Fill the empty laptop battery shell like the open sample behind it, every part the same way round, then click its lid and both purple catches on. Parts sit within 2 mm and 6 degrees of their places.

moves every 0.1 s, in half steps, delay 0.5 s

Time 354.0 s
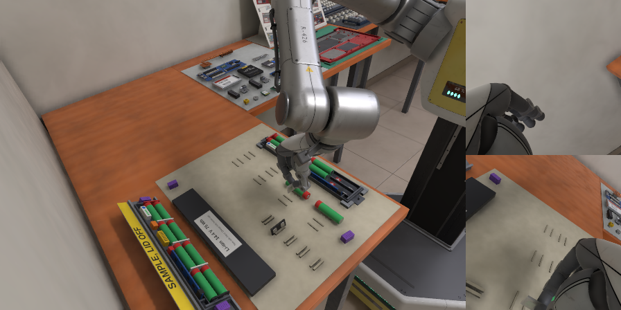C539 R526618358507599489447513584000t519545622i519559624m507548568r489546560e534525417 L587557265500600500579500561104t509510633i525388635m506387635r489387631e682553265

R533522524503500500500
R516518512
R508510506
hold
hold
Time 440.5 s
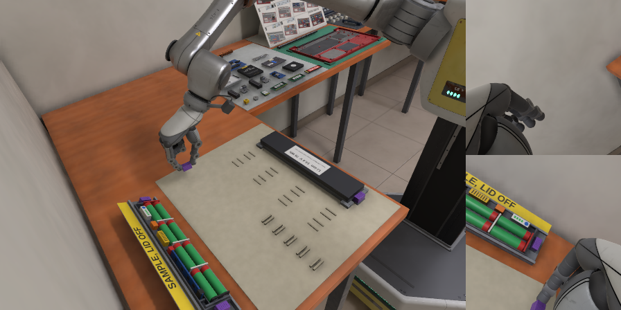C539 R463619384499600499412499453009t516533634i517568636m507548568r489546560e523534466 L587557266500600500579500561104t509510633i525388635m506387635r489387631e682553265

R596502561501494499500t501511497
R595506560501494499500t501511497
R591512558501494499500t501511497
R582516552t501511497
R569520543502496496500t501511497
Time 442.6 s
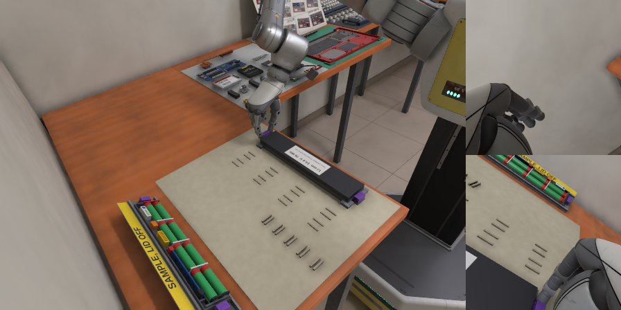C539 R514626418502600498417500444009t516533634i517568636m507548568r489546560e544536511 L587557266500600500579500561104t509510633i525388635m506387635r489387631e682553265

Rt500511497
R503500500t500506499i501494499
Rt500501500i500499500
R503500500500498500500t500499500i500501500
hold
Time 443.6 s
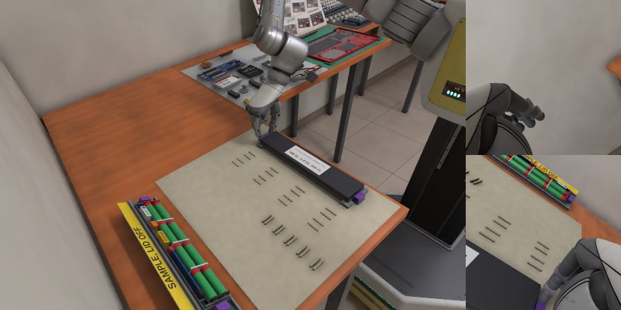C539 R514627418502600498417500444011t515531635i517569636m507548568r489546560e543536510 L587557266500600500579500561104t509510633i525388635m506387635r489387631e682553265

Ri500506500m499499509r500500507
Rt500500501i500503500m499499508r500499506
Rt500501500m500500505r500499506
hold
Rt500504499i500498500m500500502
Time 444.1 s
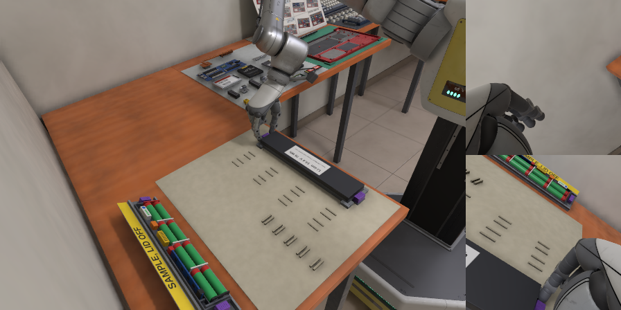C539 R514627418502600498417500444018t515527634i516574635m507548569r489545562e543536510 L587557266500600500579500561104t509510633i525388635m506387635r489387631e682553265

Rt501508498i501493499m500500498r500500498
R501498501t501510498i501490499m500500496r500500497
Rt500508499r500500497
Rt500506499i501494499m500500497r500500497
Rt499492501i499504501m500500502r500500503
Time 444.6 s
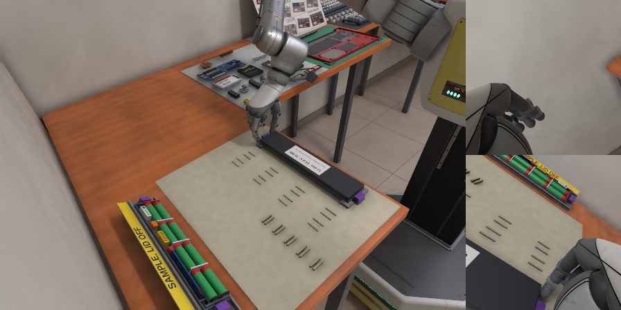C539 R514627418502600498417500444020t515527634i516579635m507547579r489544571e543536510 L587557266500600500579500561104t509510633i525388635m506387635r489387631e682553265

Rt498490501i499505501
Rt498490502i498506502
Rt499496501i499502501m500500502
Rt500501500m500500502
R501496501m500500502
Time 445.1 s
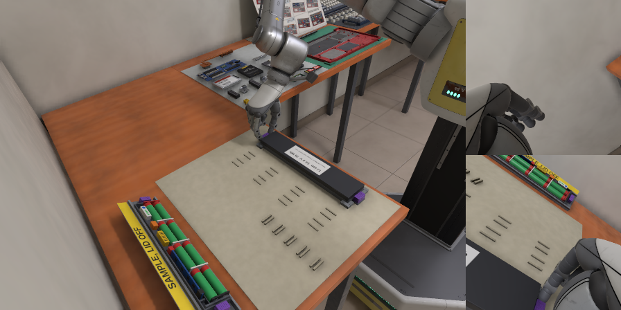C539 R514627418502600498417500444009t516534633i517571634m507547575r489544567e543536510 L587557266500600500579500561104t509510633i525388635m506387635r489387631e682553265

R501488501i500499499
R504480502499500501500
R508480503497498503500t500501500
R517484509498496507500
R527492518497494511500
R529500520497494511500
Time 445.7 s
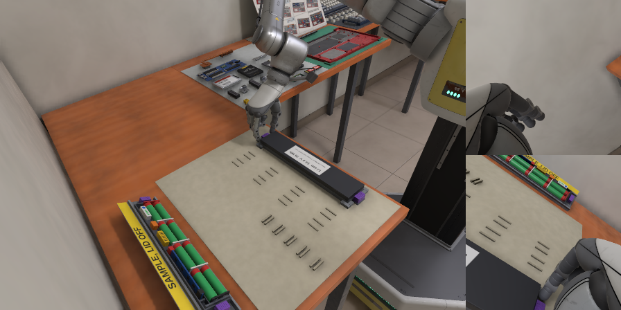C539 R514627418502600498417500444020t514525634i516576636m507546579r489544571e543536511 L587557266500600500579500561104t509510633i525388635m506387635r489387631e682553265

R520504517497494508500
R510506508
R503506503
R501508501501500501500
R501510501
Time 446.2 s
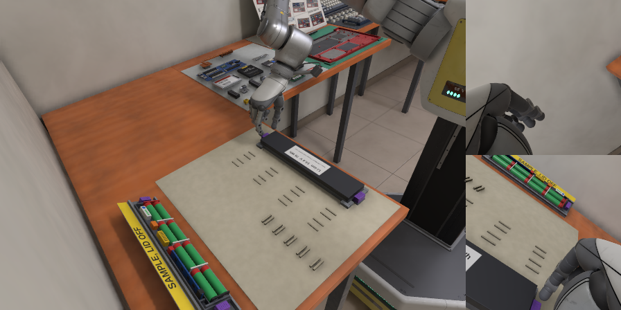C539 R517624420497600496419495442018t515526634i516575635m507547580r489544571e548537516 L587557266500600500579500561104t509510633i525388635m506387635r489387631e682553265

R503512503
R501516504i500500501
R501520504
R500526506
R501528507
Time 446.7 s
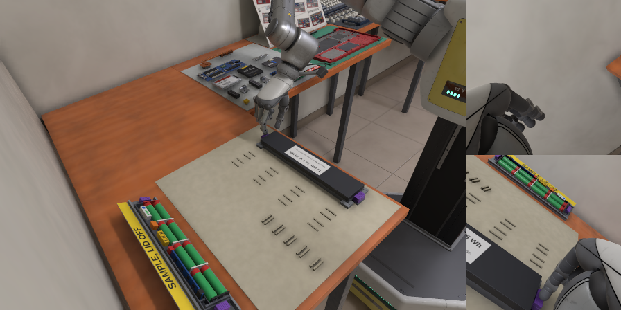C539 R519625422493600494421491440018t515526634i516575635m507547580r489544571e550539519 L587557266500600500579500561104t509510633i525388635m506387635r489387631e682553265

hold
hold
Ri501500501
hold
R500522506
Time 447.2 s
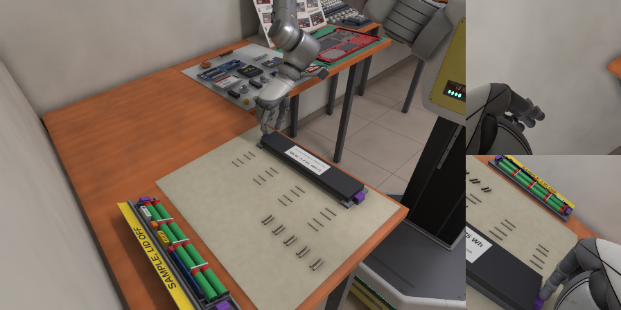C539 R519626421491599493421489439018t515526634i516574635m507547580r489544571e549539518 L588557266500600500579500561104t509510633i525388635m506387635r489387631e681553265

R500514506
R500500506t499496500i500505502
R501484504t499492500i500510502
R501470501t498489500i500515501
R504458499t498489500i500513499
R509452492500500497500t499491500
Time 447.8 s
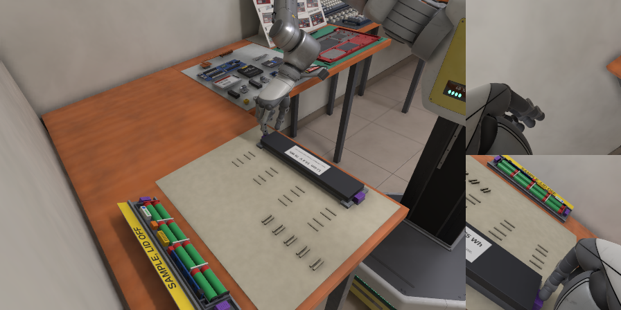C539 R519626422490599492421488440018t515526634i517575635m507547580r489544571e549539519 L588557266500600500579500561104t509510633i525388635m506387635r489387631e681553265

R512442484502500496500i499503499
R516434472503500494500
R520430460506500495500
R524438454506500495500
R524454454505500493500
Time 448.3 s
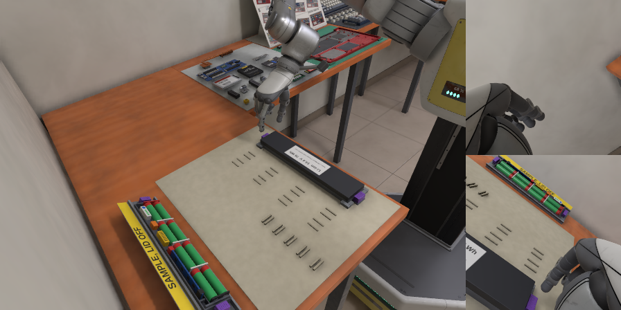C539 R519620422493600495421491440038t513515634i517590636m507547580r489544571e552540521 L587556266500600500579500561104t509510633i525388635m506387635r489387631e681553265

R520472463503500494500
R515488475e482472462
R511496485501498499500
hold
hold
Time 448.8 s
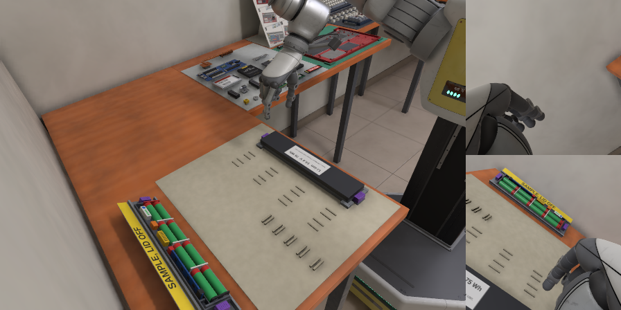C539 R523605414497600498420496440042t512511634i516591636m507547580r489544571e549535516 L587557266500600500579500561104t509510633i525388635m506387635r489387631e681553265

hold
hold
hold
hold
R501500501
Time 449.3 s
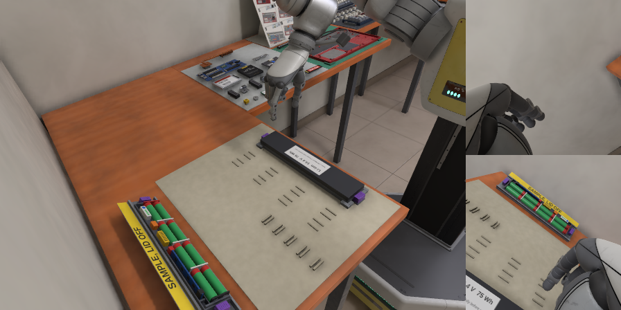C539 R527601408500600500421500439042t512511634i516591636m507547580r489544571e545529509 L587557266500600500579500561104t509510633i525388635m506387635r489387631e682553265

hold
hold
R501498501
hold
hold
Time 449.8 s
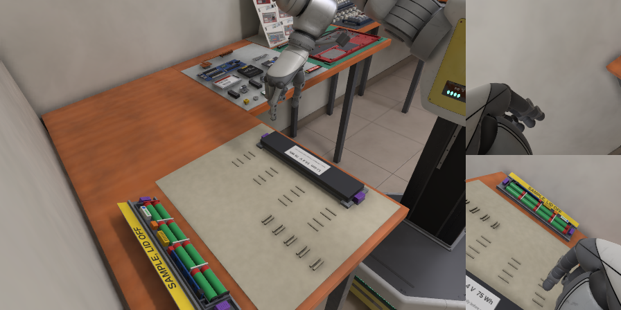C539 R527601408500600500421500439042t512511634i516591636m507547580r489544571e545530509 L587557266500600500579500561104t509510633i525388635m506387635r489387631e682553265

hold
hold
hold
hold
hold
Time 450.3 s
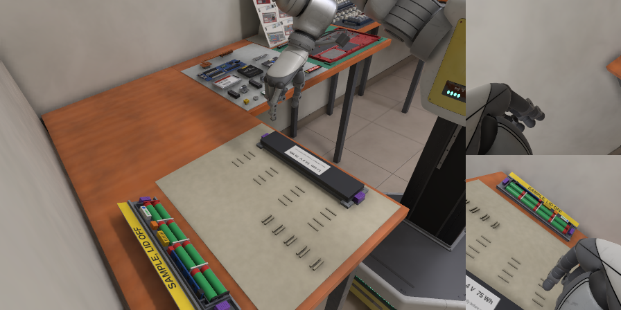C539 R526602408500600500421500439042t512511634i516591636m507547580r489544571e545530509 L587557266500600500579500561104t509510633i525388635m506387635r489387631e682553265

done
